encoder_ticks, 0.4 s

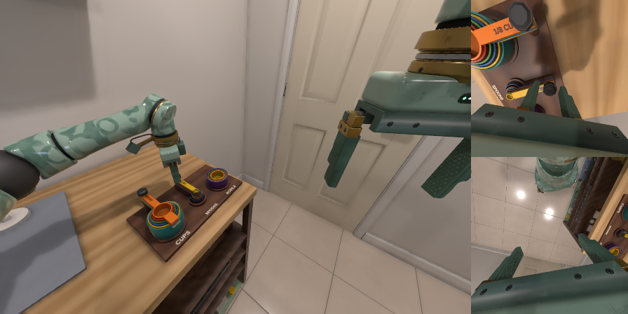R joints 145 39 -90 112 -95 127 -148, 384 -150 278, 0 0 -100, 0 100 0, 110. L joints 102 45 -80 88 -134 123 124, 571 269 78, 0 -1 -100, 83 55 -1, 38. Torso joints 222. Base. Camera 206 14 414, 82 13 -55, 15 -99 0
3695,2494,1025,3321,970,3489,365,110,3212,2563,1140,3055,529,3451,3457,38,222,0,0,2048

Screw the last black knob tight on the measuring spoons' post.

3695,2494,1025,3321,970,3489,365,110,3210,2563,1140,3056,528,3448,3460,0,222,0,0,2048
